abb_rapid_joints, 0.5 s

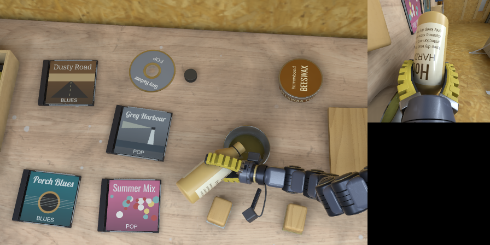R joints -75 23 -24 30 33 -27 120, 56 537 89, 14 97 -22, 18 19 97, 55. Camera -281 489 1310, 33 10 -94, 10 -99 -7
MoveAbsJ [-74.6,23.1,-24.3,29.7,33.2,-26.8,119.8], vmax, fine, tool0;
g_MoveTo 54.7;

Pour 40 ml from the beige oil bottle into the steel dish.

MoveAbsJ [-70.9,22.7,-30.1,29.0,38.7,-24.6,121.5], vmax, fine, tool0;
g_MoveTo 42.6;
